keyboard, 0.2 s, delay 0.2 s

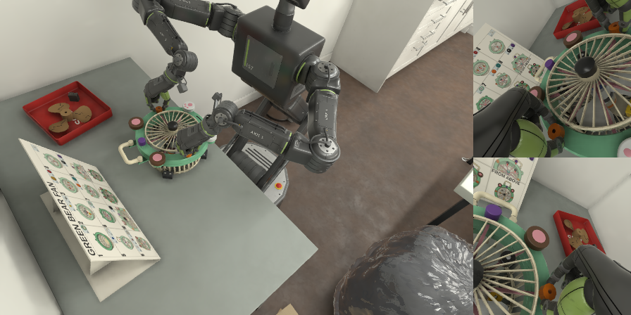R -193 830 835, 0 100 1, -98 1 -19, 10, tips 12 27 124, 15 60 126, 7 44 71, -9 40 63, -21 39 56. L -62 828 645, 0 100 0, 100 0 7, 8, tips 16 -32 124, 15 -67 125, 6 -43 70, -10 -40 62, -21 -39 56. Base. Camera 962, 9 79 60, 99 -12 0

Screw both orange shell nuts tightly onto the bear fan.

R> f1 q18 l1 z7 thumb 1 -2 0 index 0 2 -1 L> f1 s1 q18 z3
